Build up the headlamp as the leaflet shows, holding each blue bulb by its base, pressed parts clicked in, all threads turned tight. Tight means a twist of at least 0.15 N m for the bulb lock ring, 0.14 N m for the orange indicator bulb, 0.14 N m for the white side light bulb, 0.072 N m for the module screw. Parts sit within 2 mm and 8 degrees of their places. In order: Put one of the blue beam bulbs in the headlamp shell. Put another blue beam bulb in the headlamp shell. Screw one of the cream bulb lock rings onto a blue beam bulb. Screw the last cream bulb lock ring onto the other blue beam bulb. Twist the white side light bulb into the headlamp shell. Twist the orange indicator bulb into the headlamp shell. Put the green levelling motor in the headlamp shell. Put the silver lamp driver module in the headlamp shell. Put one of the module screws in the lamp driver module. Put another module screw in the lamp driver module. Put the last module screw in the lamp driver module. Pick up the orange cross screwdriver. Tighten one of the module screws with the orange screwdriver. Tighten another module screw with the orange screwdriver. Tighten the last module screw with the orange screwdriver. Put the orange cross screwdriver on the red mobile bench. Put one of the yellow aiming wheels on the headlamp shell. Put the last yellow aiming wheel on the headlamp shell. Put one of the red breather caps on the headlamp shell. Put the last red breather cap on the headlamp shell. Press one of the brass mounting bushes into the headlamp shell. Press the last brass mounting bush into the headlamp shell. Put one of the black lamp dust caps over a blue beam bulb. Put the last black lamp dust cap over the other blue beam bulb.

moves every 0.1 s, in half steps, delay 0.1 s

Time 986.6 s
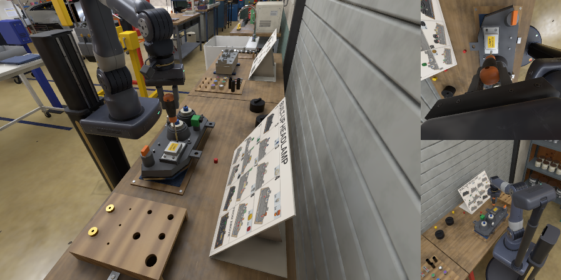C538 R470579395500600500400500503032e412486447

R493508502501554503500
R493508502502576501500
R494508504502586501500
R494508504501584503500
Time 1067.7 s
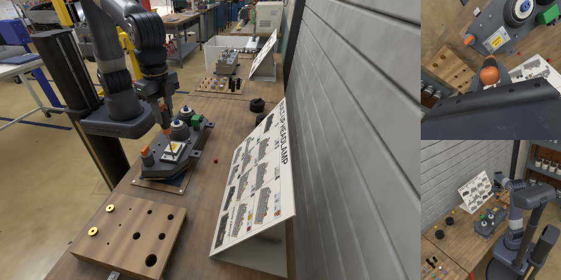C538 R468579377500600500549500587032e418488437

R499498497500396500500
R499498497500394500500
R498498499500396500500
R498498499500396500500
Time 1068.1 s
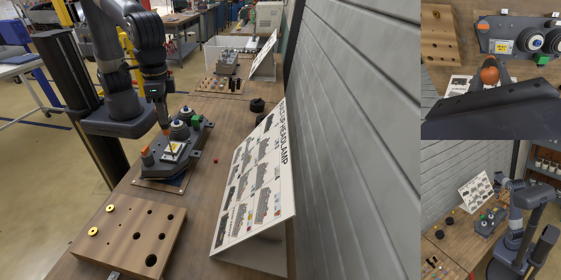C538 R468579376500600500472500596032e418489437

R501498498500396500500
R501500498500396500500
R500500500500394500500
R500500500500394500500
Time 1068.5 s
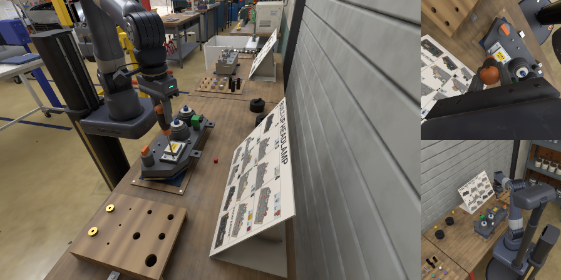C538 R468579376500600500412500547032e418489436

R502498501500394500500
R502498501500394500500
R500498500500394500500
R500500500500396500500
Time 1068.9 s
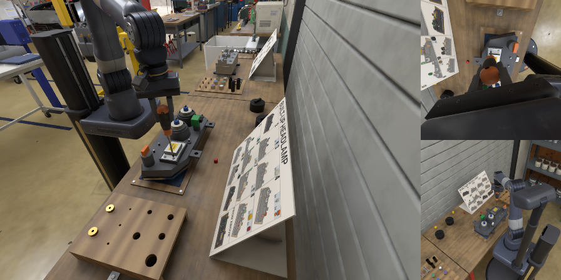C538 R469579376500600500405500468032e418489436

R502500501500394500500
R502500501500402500500
R500504500500440500500
R499510502500480500500
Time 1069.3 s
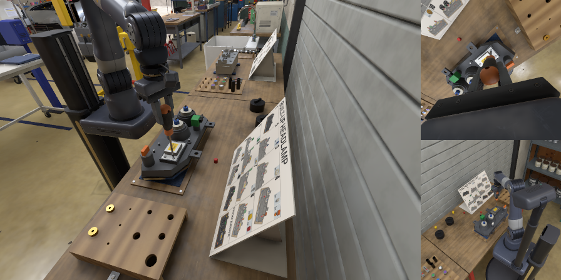C538 R469579376500600500445500416032e419489436

hold
hold
hold
R498502499500536500500
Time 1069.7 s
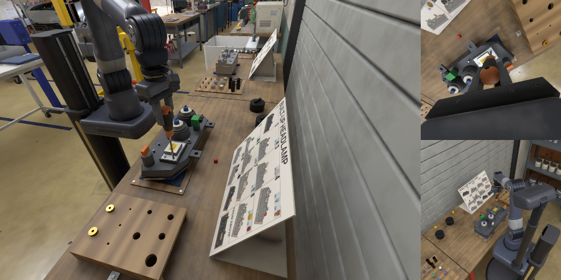C538 R469580376500600500446500416032e419489436

R498502499500572500500
R498502499500586500500
R498502499500586500500
R496502500500588500500
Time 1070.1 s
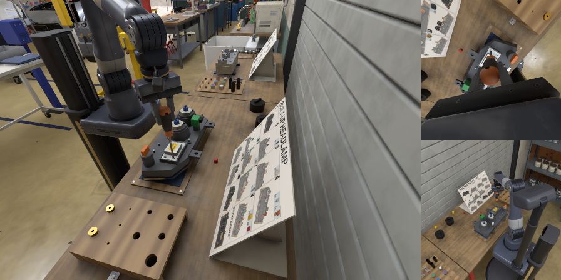C538 R469580376500600500409500459032e419489436

R496502500500586500500
R497502501502586501500
R497502501502586501500
R497502501500586500500
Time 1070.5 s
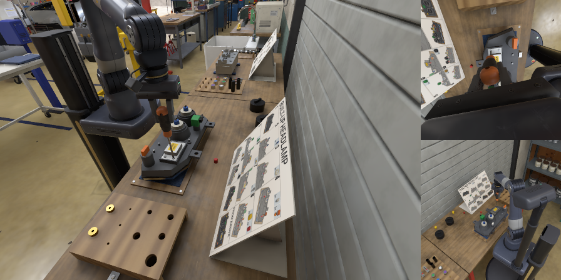C538 R468580376500600500403500523032e419489436

R497502503500586500500
R497502501500586500500
R499502502502586501500
R500498500500490500500
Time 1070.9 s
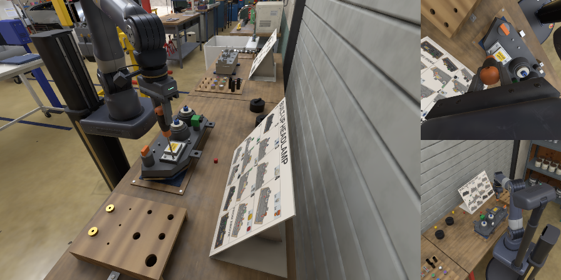C538 R468580376500600500435500576032e419489436

hold
hold
hold
hold
R497502501500524500500
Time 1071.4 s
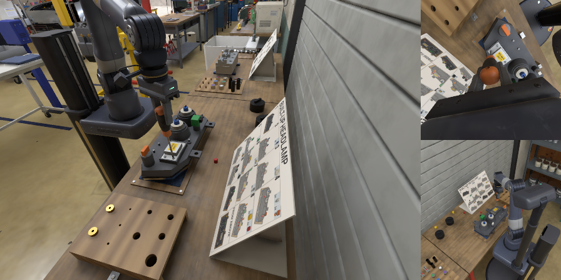C538 R468580376500600500421500562032e419489436

R497504501500544500500
R497504501500532500500
hold
R497504501500504500500
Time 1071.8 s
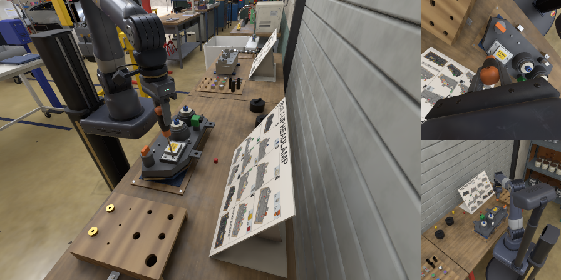C538 R468580376500600500436500577032e418489436

hold
R500500500
R500478500
R499450502500500500500
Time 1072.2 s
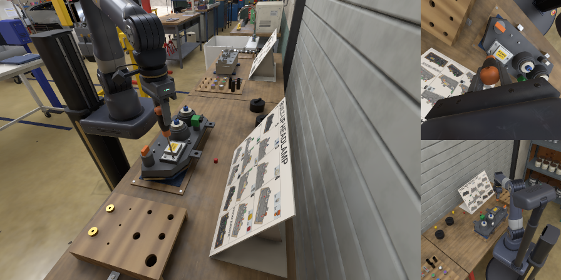C538 R468579376500600500437500577032e418489436

R497428512500494500500
R497438525497484503500
R498458549493466506500
R497478574493446508500
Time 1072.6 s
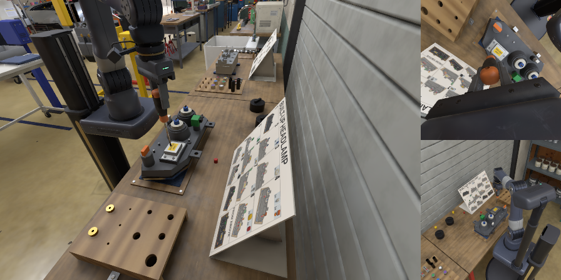C538 R468566382498600497427501568032e413486444

R496492597491430512500
R497498613490420515500
R496498621492414520500
R494498624493412523500
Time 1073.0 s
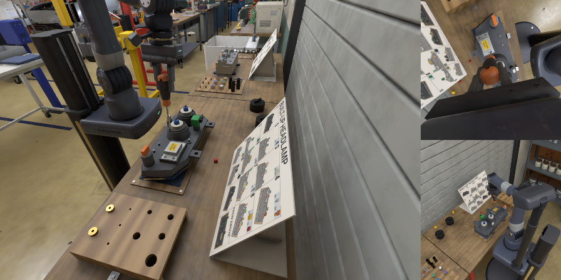C538 R467565406491599486401494516032e403484456

R495500623496414526500
R495500623497416529500
R497500623498416532500
R496500621500418532500
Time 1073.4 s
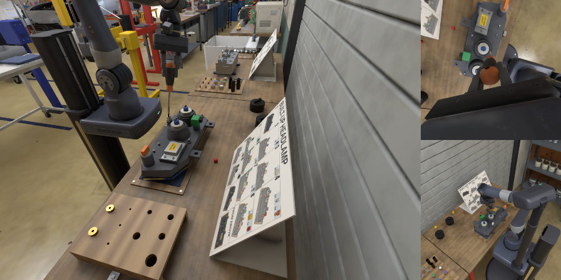C538 R465565432484595473415473454032e395485458

R499506622502416537500
R502514621505418541500
R508524615507420543500
R514534613508420546500
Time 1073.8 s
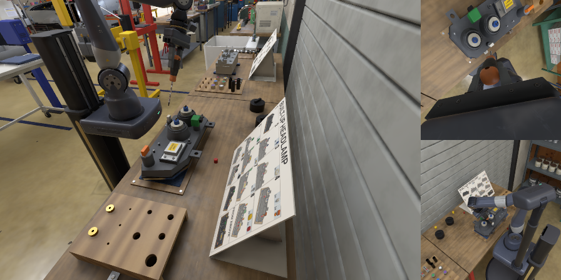C538 R466568458477589462470456415032e405485458

R521546611509422549500
R526556603511426549500
R531568596510428551500
R535576587513432550500
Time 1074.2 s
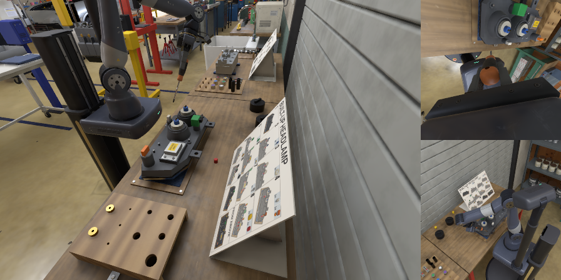C538 R471580481469582451537463415032e427490473

R540584578513438550500
R543590571513442550500
R539594560511452543500
R529590546510464534500
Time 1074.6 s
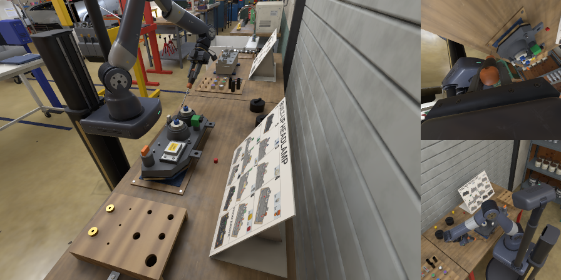C538 R480598497464574443578491439032e447504491

R516576526507478520500
R508562512503490508500
R505544509
R508534514
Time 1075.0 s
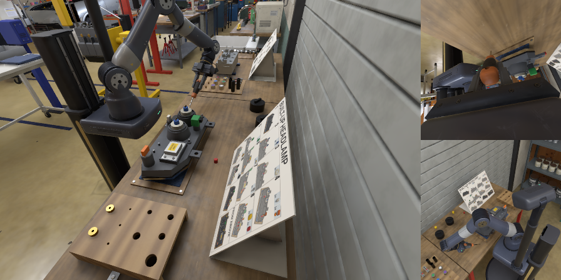C538 R483612502463572441585500447032e455514498

R511534517
R513542520
R512540518
R512542518
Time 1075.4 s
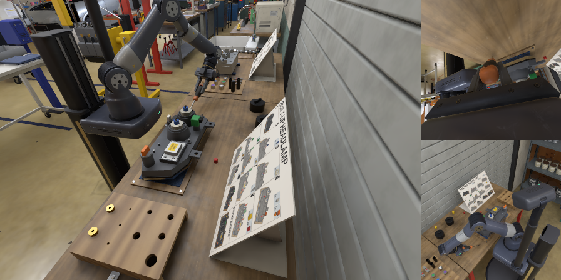C538 R486620506462570440585500447032e459522503

R511544515
R508544512
R507544509505500498500
R505544509
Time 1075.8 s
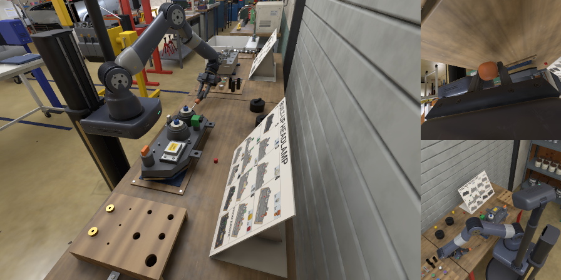C538 R488629509462571440585501447031e462529506

R504542506
R502538505
R501524503
hold
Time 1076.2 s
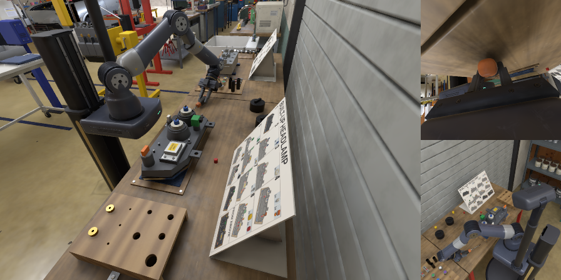C538 R489636511462571440585501447032e465535508

R499500497
hold
R499500497503500497516
hold
hold
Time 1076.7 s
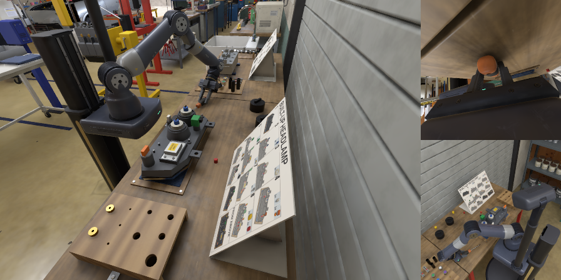C538 R489637511463571441585500447044e465534508

hold
hold
hold
hold
R498472499
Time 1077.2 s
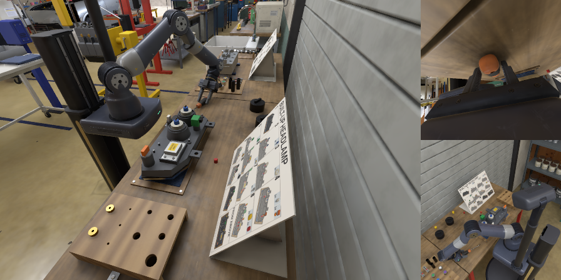C538 R489636511463572441585500447048e464534508

R501444498
R509432495501502496500
R521436491503504493500
R548456482507508483500
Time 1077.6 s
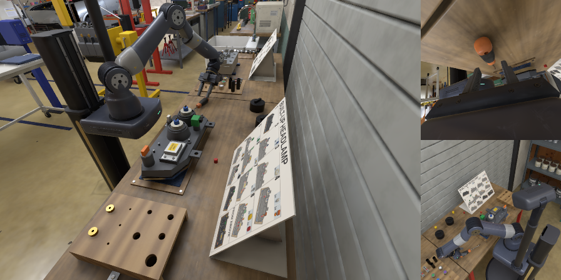C538 R491624510464574443584499446048e461526504

R576474472512512475500
R600488464517514468500
R617494460519518462497
R622494458520520461500
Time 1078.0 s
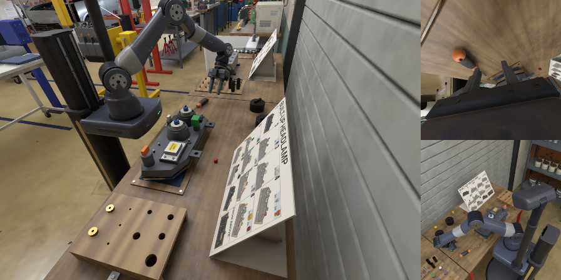C538 R512620503477587456575487436045e465522494

R625494457522520461500
R626492457524522462500
R624494458525522463500
R624492458527522463500
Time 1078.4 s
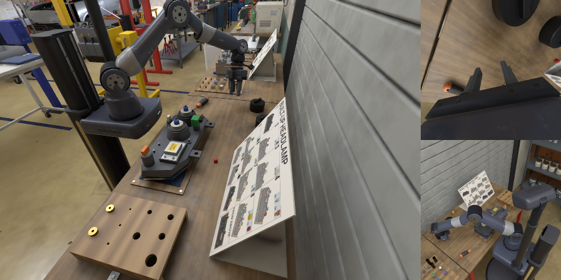C538 R540619494497597474559481421045e471524483

R624490458528522466497
R626490457530524467500
R626490459530524467500
R619490461531522469500
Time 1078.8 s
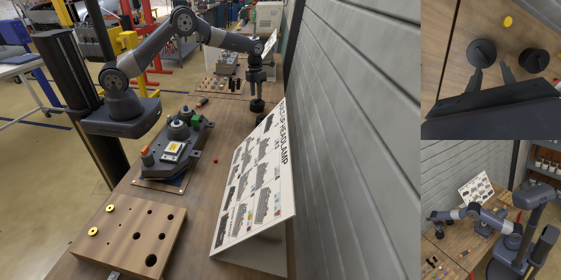C538 R568617485518598494539488409042e479531472

R606494464529518475500
R582510472523514481500
R552530484516510487500
R524540492
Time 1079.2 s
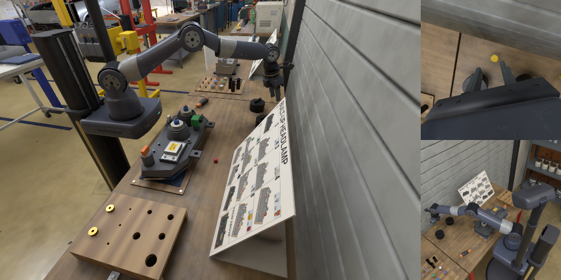C538 R586619479531595508528499404042e486544466

R508540497504502495500
R500526500
R498512499
hold
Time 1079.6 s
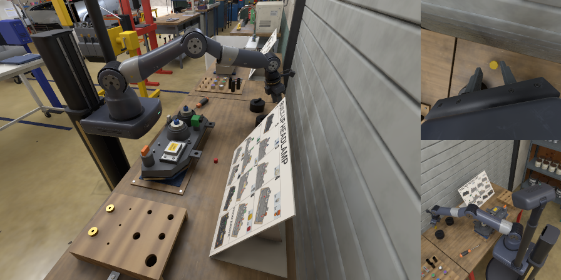C538 R587626479533594509527500404042e487547465

hold
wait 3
R497498497
hold
hold
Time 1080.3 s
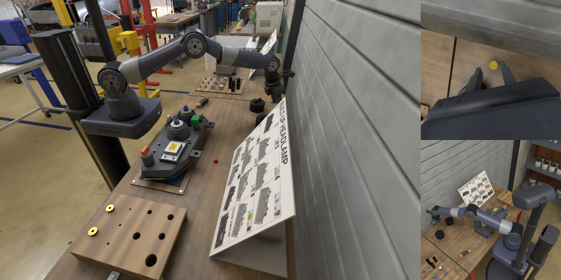C538 R587626479533594509527500404042e487547465

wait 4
R501514498
R505530498
R506538496
R504538495
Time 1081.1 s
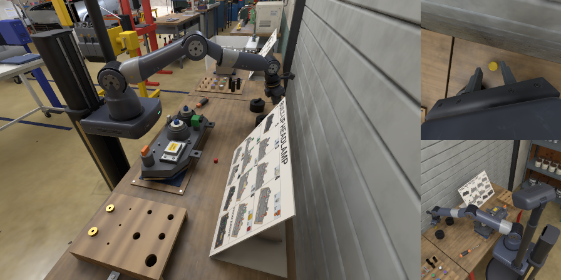C538 R588630479533594509527500404042e489552465

R501534498
R498528499500500500460
R498514499500500500460
R498504499500500500463
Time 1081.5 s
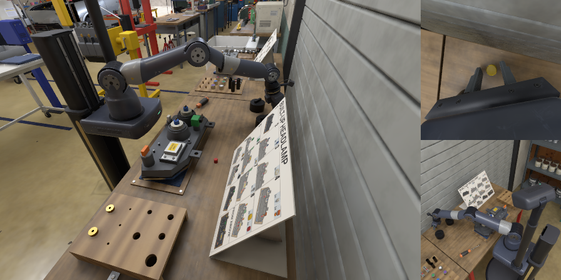C538 R589638478533594509527500404033e490556465

hold
hold
hold
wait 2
R494472498
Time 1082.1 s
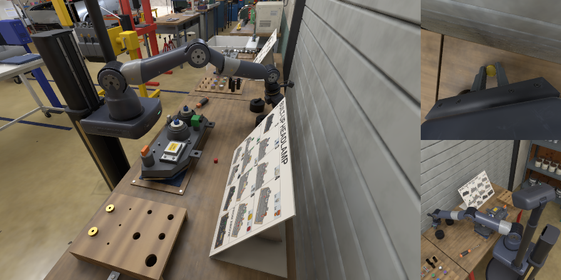C538 R589638479533594509527500404023e490556465

R489448496
R469442490500498500500
R446450483500496500500
R420456475500494500500
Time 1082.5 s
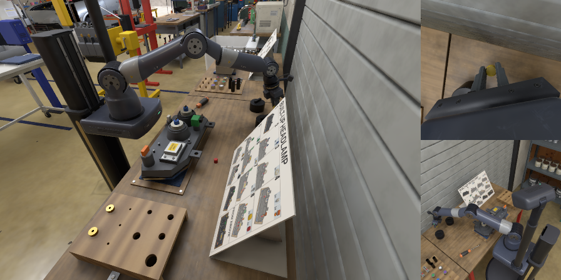C538 R583627477533594510528500404023e485541464

R397464468499492502500
R387466466499492502500
R383466465499492502500
R379466463501490503500
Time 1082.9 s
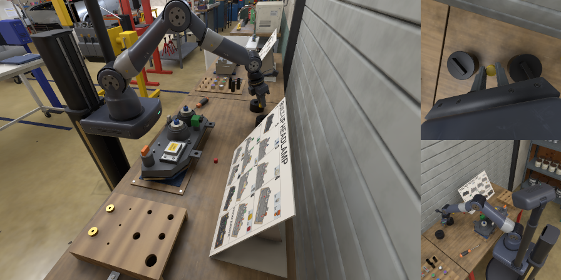C538 R559619469532594511534499406023e470516460

R383468465501490503500
R385468465500490500500
R383466465500492500500
R383466465499492502500
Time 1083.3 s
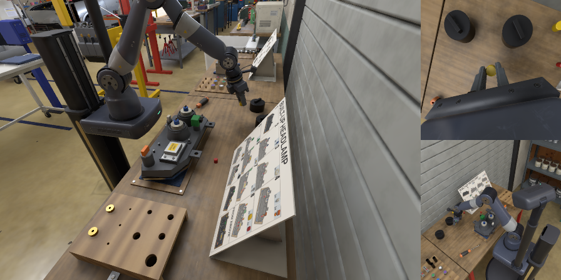C538 R533612462532594514541500409023e453500455

R381466464499490502500
R383466465499490502500
R387468464501492503500
R393470466501492503500
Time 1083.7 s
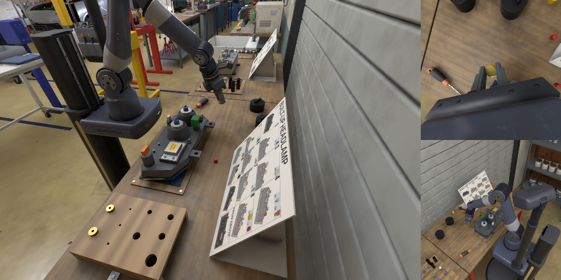C538 R508605454531594516547500412023e432490453

R406478472500492500500
R429498479500494500500
R454520486499496502500
R478536491
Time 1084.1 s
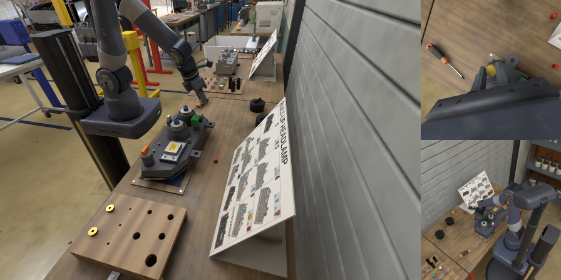C538 R492604449530594517551500414023e420487452

R491540494
R499528497
R500514500
hold
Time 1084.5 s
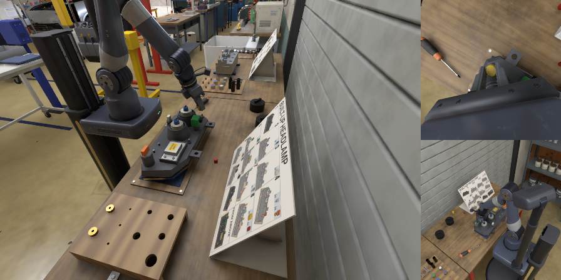C538 R491611449529594517551500414023e425488451

hold
hold
hold
hold
R500500500
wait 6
R503516499
R505530498
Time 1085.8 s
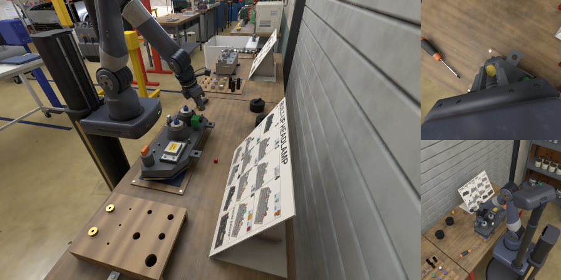C538 R491611449529594517551500414023e427489451

R503530497
R501524498
R499522497501500498500
R498518499
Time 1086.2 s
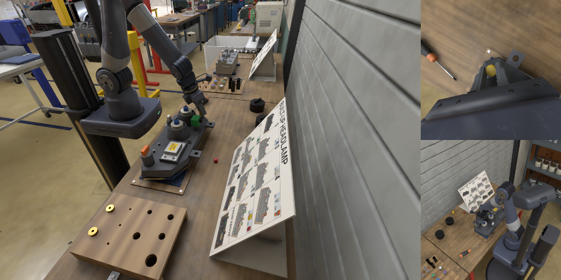C538 R492618449529594517551500414023e433491449

R500514500
R498516499
hold
R498516499
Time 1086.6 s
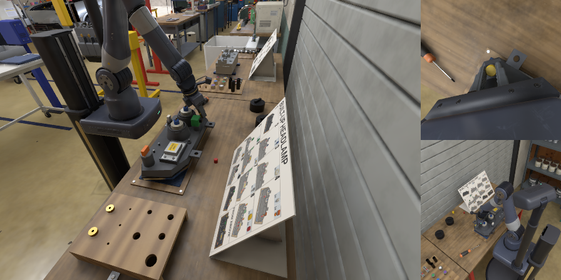C538 R492619448531593518551500414023e434491448

hold
hold
R498506499
R498498499
R498496499
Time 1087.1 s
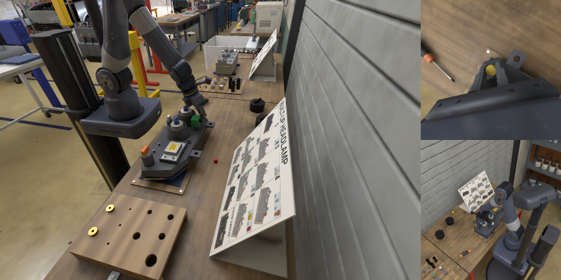C538 R492619448530594517551500414023e434491449

hold
hold
R498498499
R498500499502500501510
hold
